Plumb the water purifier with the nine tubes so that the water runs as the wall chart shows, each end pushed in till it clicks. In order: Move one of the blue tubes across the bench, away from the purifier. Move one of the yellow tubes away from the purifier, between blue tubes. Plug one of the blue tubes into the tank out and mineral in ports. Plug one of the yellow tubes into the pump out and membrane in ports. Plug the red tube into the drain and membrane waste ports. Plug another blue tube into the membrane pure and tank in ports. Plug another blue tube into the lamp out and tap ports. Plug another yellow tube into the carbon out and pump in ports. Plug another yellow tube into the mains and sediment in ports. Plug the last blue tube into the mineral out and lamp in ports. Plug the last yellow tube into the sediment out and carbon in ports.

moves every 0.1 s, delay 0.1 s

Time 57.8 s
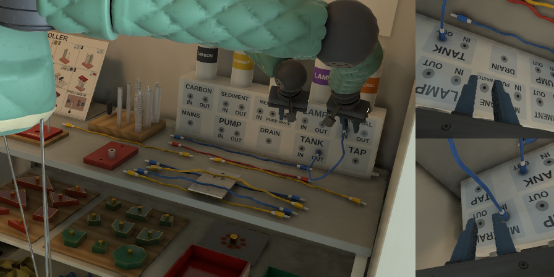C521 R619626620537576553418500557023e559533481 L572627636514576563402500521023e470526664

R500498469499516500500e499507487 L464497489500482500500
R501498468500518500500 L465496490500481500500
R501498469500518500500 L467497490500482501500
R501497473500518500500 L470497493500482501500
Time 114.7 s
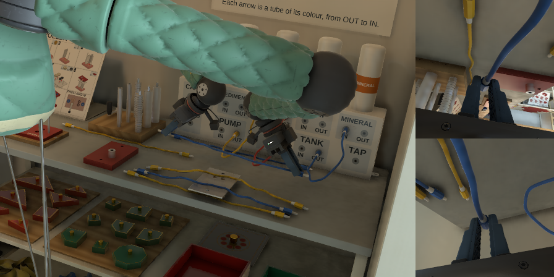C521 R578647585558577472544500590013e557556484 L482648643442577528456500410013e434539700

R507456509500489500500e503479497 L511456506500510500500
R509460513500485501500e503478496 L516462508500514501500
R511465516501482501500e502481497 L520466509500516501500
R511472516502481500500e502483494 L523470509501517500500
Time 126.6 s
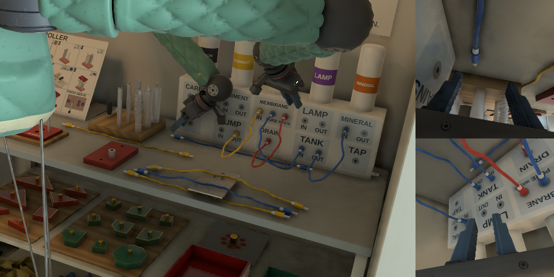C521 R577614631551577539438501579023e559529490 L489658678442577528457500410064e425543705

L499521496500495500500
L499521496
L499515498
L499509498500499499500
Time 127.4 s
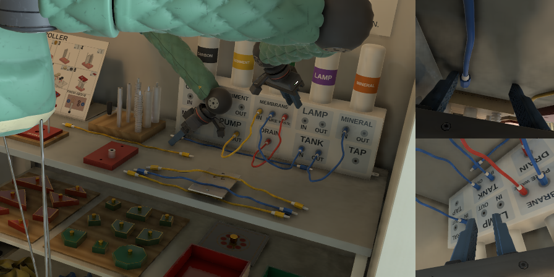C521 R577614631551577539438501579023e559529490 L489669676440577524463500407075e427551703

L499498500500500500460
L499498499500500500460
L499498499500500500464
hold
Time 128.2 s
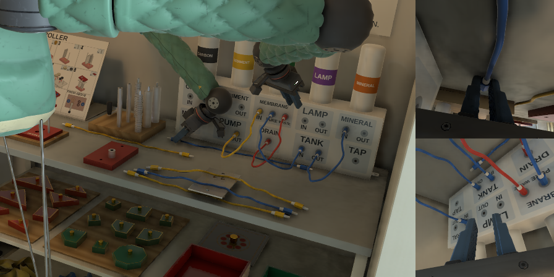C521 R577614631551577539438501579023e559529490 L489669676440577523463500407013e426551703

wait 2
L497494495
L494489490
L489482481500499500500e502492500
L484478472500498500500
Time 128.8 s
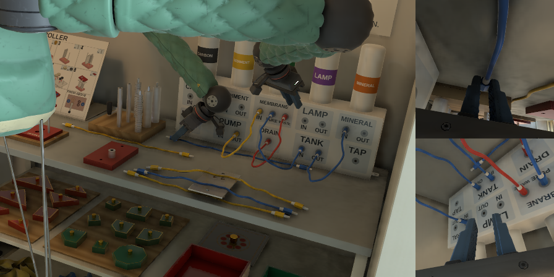C521 R577614631551577539438501579023e559529490 L487666674440577523463500407013e426550703

L481479465500497500500
R498499499 L480483462500496501500
R493501500500502500500 L479485459500494501500
R486504501500505500500 L479487459500494500500
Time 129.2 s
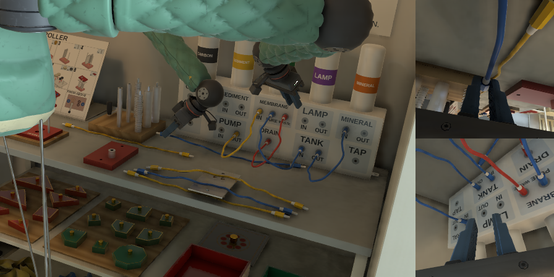C521 R576614631551577539439501579023e559529490 L479658659439577521468500405013e424546705

R474508503500510499500e498511525 L478488460500494500500
R464511504500514499500e497514532 L476489463499495501500
R455514505500517500500e495519540 L469491471499496501500e495502502
R451515506500518500500e492523545 L462493483
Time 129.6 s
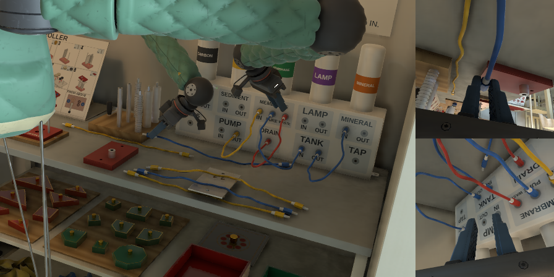C521 R564619632557577530452500588023e559532498 L469654643438577516475500403013e422547706

R450514506500519499500e490522547 L459495498500500500500
R448518505500519500500e487528549 L456501510500503500500
R449515506500519500500e485527548 L458501518500504500500
R449516505500520500500e482530548 L459502520500504500500
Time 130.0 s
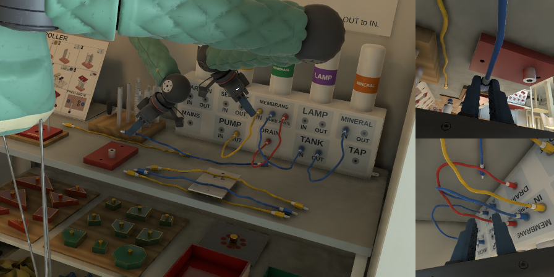C521 R543626635563577514479500598023e555540515 L451653644438577517473500404013e413545711

R451516504500519499500e480532545 L460502520500504500500
R451518504500519500500e478534543 L460501519500505500500
R455522503500517500500e477534539 L460501519500505501500
R462526502500514500500 L460502519501504501500
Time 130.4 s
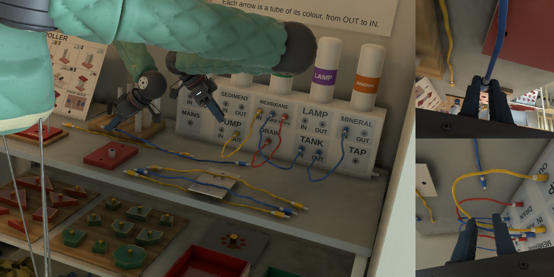C521 R522634639564577496507500600023e548553534 L434655653440577520467499406013e397543717

R473531501500510500500 L460502519501504500500
R485533500500506500500e484528515 L460502519500504500500e450508507
R493534499e488522510 L461501519500504500500e448509505
R497532498e490520506 L463501517501504500500
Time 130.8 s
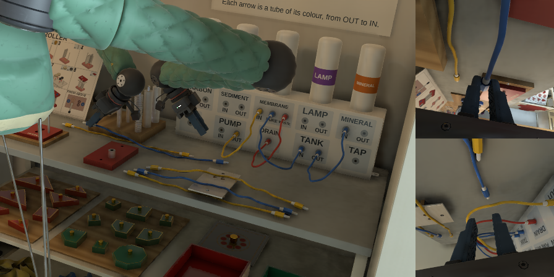C521 R512648640563576487520500598023e540566544 L417656663441577524462499408013e378543721

R500525498e492516504 L472501513501504500500
R501515499e494510504 L483500507
R501508499 L492499503
hold
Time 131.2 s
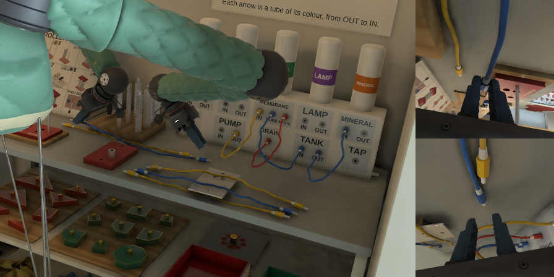C521 R512658640563576487520500598023e538572545 L407657668442577527458500409013e363542722

hold
R499498498 L499499499
hold
hold
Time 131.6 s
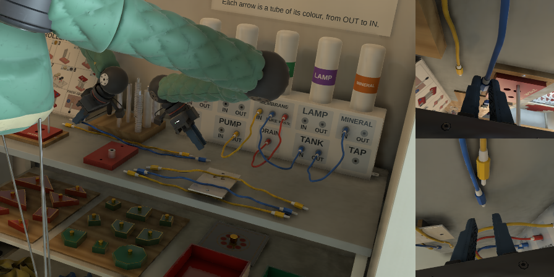C521 R512658640563576487520500598023e538572545 L407657668442577527458500409013e362542722

hold
R500498498 L500499498
hold
L500498498
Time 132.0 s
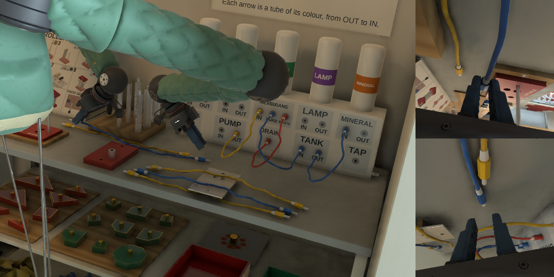C521 R512658639563576487520500598023e538572545 L406657668442577527458500409013e362542722

R500499498 L500498498
hold
R500502499
R499508499
R499515499500501500500
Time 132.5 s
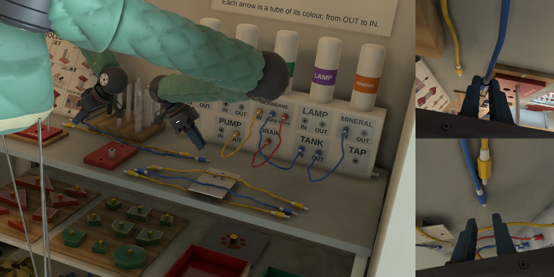C521 R512659639563576487520500598023e538572544 L407657668442577527458500409013e363542722

R499521499
R499521499e492512505
R500514499e494507505
R500507499e495505505
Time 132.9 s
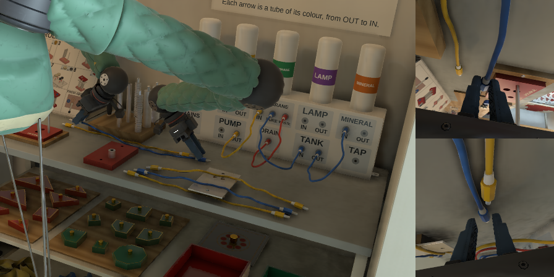C521 R512667640563576486521500598023e536577545 L407657668442577527458500409013e363542722

hold
R499499498
R499498498500500500477
hold
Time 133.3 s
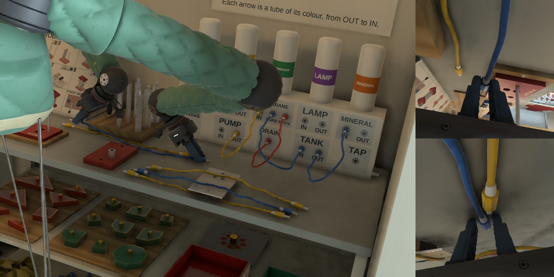C521 R512669640563576487521500598023e535578545 L407657668442577527458500409013e363542722

hold
R500499499
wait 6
R500500499
hold
hold
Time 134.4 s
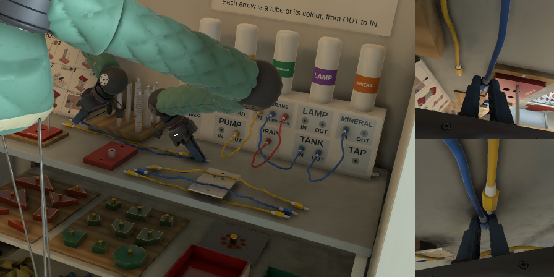C521 R512669640563576486521501598014e535578546 L407657668442577527458500409013e363542722

R500493499 L500494499
R500485499 L500489499
R500472499e505487501 L499481498
R500462498e507482501 L499474498
R500455499e507479501 L500470499
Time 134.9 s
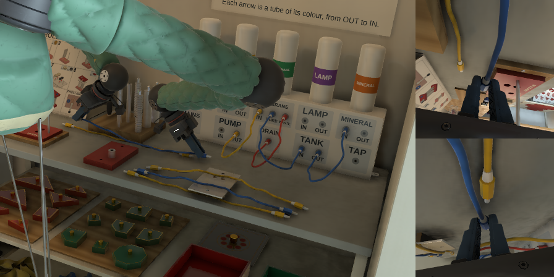C521 R512664640563576486520500598014e537575545 L407653668442577527458500409013e361541723

R499455498e507478501 L500468498
R501456499 L501465498
R504461498500499500500 L504463498500502501500
R516462497501495500500e512475490 L516464497500505501500
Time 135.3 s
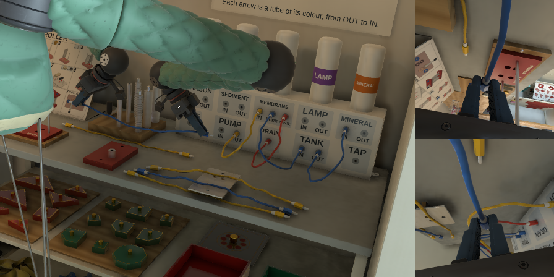C521 R512645639563577487520500598014e541565544 L407640668442577527458500409013e355535723

R528464495502492501500e517471480 L530469495500508500500
R537470494502490502500e518474473 L543476493501511500500
R541479493502489501500e517478470 L551483491501513500500
R543482494502488501500e515480470 L553486491500514500500
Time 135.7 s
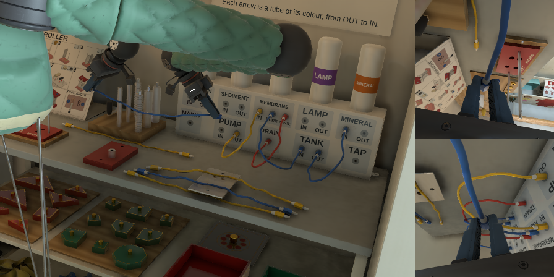C521 R522630638563578495510498600014e548554534 L419627666446577533448500415013e365529723

R542483494502487501500e514482467 L553487491500514500500
R540482494503487501500e513483465 L552487492500514500500
R540483493503487501500e511486466 L554488491500514500500
R541485494503487501500e510488465 L555490490500514499500
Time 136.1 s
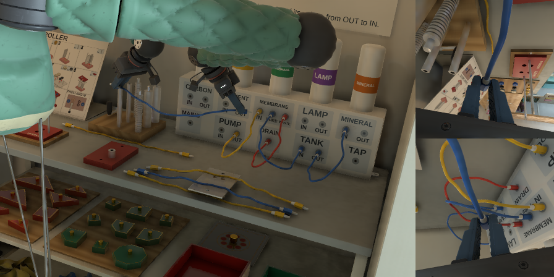C521 R541624636561578509491495600014e554544519 L442622663453576544431500427013e389525719

R541488494503487502500e508491466 L555491490500514499500
R539490494502488502500e506495469 L555492491500514500500
R537491494502488501500e504497473 L556493491500514500500
R535494494503488501500e503498476 L555495490500513499500
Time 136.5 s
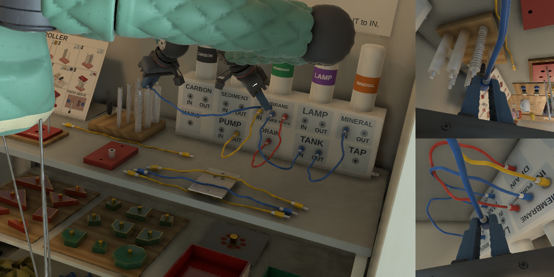C521 R559619633557579523473492596014e558539503 L466618659463577553418499443013e409521713

R534494494503488501500e503496475 L554496490500513499500
R533496494502488501500 L554497491500514499500
R533495495502488501500 L555497491500514499500
R532498495503488501500 L555499490500513499500
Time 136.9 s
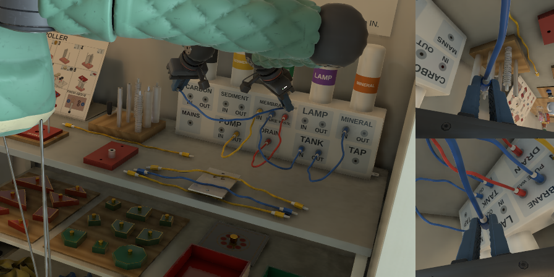C521 R574617631550579535456488589014e559536490 L490617654474577559408499461013e426519704

R531499495503488501500e500501488 L555500490500513499500e539500474
R530500495502489501500e500500491 L556499491500513499500
R528500496502489501500e500501496 L554499491500513499500
R527501496502489501500e500502498 L555500491500513499500
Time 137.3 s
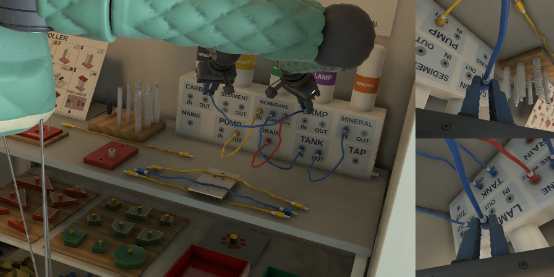C521 R588617629542578546442484580014e559535482 L515617650486577563402500479013e441517694

R526500496502489501500e500501500 L555500491500512500500
R526500496502489501500 L554500491500512499500
R525501496502489501500 L554501490500513499500
R524502497502489501500 L555501491500513499500
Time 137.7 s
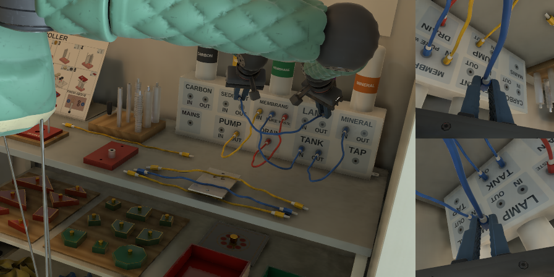C521 R601618626532578554430481568014e559534478 L539617645497576564400499496013e454517683

R522502497502490501500 L555500491500512499500
R517502497502492501500 L554501491499512499500
R511501498501494500500 L553501491499512499500
R508500499501495500500e500512512 L554501491500512499500
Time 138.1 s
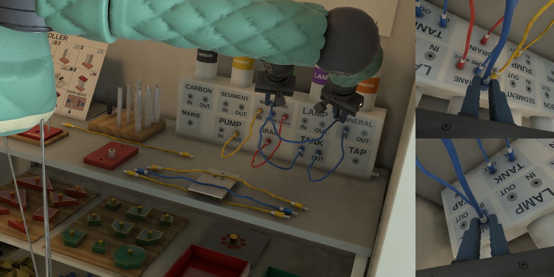C521 R611620625522576561421478557014e559536477 L563618640509577564401499514013e464520671

R508500499501495500500e499515510 L553501491500512499500
R517506498501492501500 L547504493500511499500
R526514497502488501500 L541508495500509499500
R525521498502489501500 L533516498500506499500
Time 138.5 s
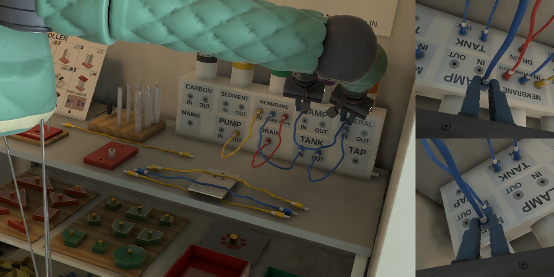C521 R617622624516576564416476549014e559540477 L586620636519577561405499531013e473524659

R517526500502492500500 L526520501500504499500
R509526502501496500500 L516520504500503499500
R503526503500498499500e494527525 L508516505
R499523504 L503511504
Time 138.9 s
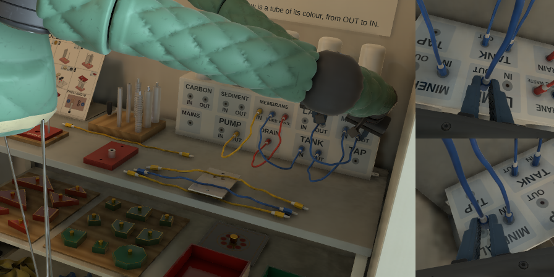C521 R626633624506574567411474537014e557556482 L599628635523577560407499537013e478532650

R499523503 L500507501
R499524503 L500504501
R500524503 L501504501
R500525503 L501504501
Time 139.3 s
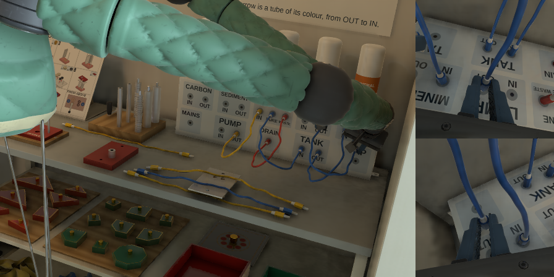C521 R626645625506574567410474536014e555563487 L601632636524576560407500538013e479536648

R500524504e491525529 L501504501
R500520503e491521527 L500503502
R499513503e492519525 L499502501
R498507501e493516521
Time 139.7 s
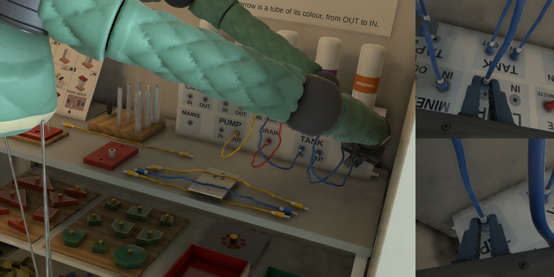C521 R628656626506574567410474536014e553570492 L602634637524576560407500538013e480538647

hold
hold
hold
R498497501500500500500
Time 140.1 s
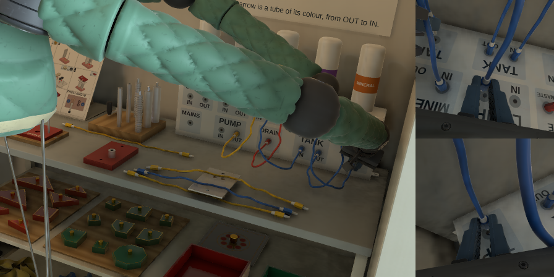C521 R627658627506574567410475536014e552571493 L602635637524576560407500538013e480538647

L498499501
hold
L497498503
hold
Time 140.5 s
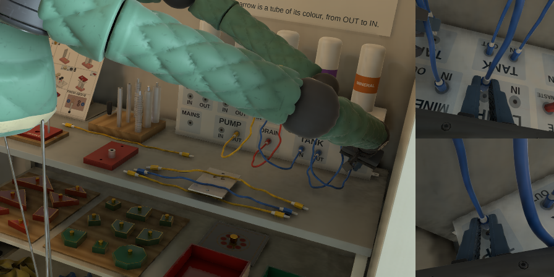C521 R627658627506574567410474536014e552571493 L602635637524576560407500538013e480538647

hold
hold
hold
hold
R500497501 L497497502
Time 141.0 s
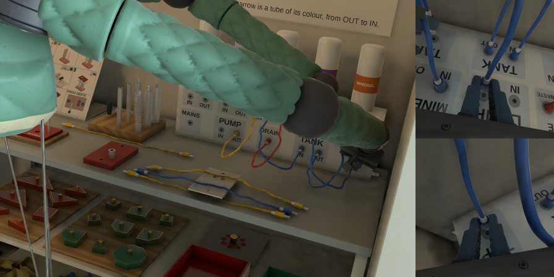C521 R627658627506574567410474536014e552571493 L602635637524576560407500538013e480538647

R501496502 L495496504499501500500
R501495503 L495495506
R501495504 L497496506500501500500
R501496506 L499497505
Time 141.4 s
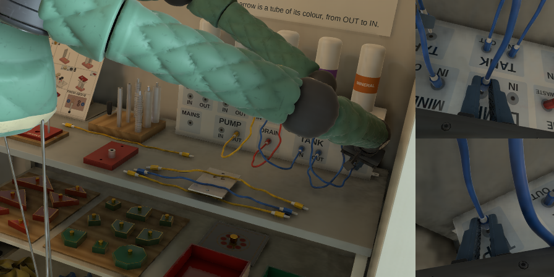C521 R628658628506574567410474536014e552571494 L601634639525577559408500539013e479537650

R501497507 L501498506
R500497506 L501498506
R501497504 L500498504
L499499503
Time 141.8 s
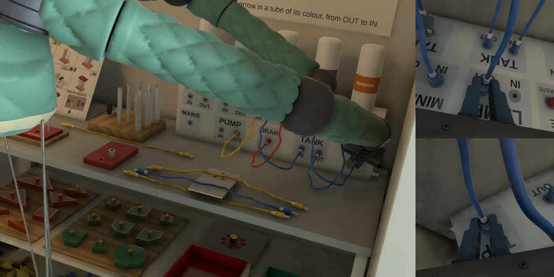C521 R630657630506574567410474536014e552572498 L602634641525577559408500539013e478537650

L499499502
hold
hold
L497499497
L496499493
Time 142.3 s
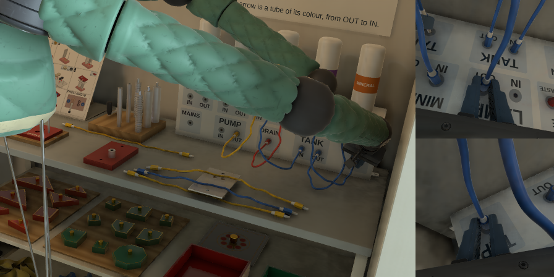C521 R630657630505574567410474536014e552572499 L602634642525577559408500539013e478537650

L497501490
L500501490
L500500494
hold
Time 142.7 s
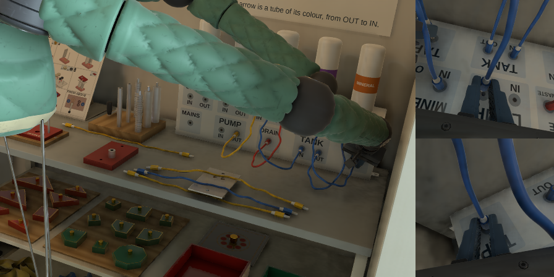C521 R630657630505574567410474536014e552572498 L602635638525577559408500539013e479538649

hold
hold
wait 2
L498497499
hold
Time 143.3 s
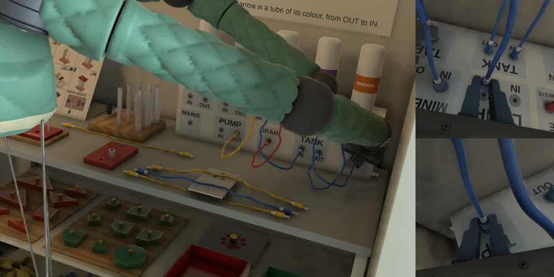C521 R630657630505574567410474536014e552572498 L602635638525577559408500539013e479538648

hold
hold
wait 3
R496498497
R494498493
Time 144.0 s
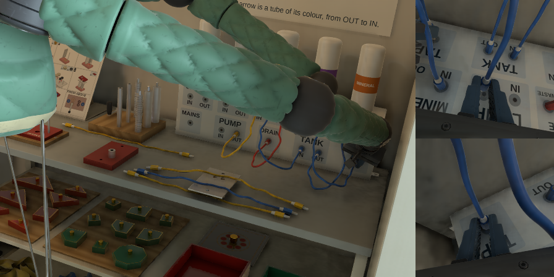C521 R630657630506574567410474536014e552572498 L602634637525577559408500539013e479538648

R492498493
R491498494500499500500
R492498498
hold
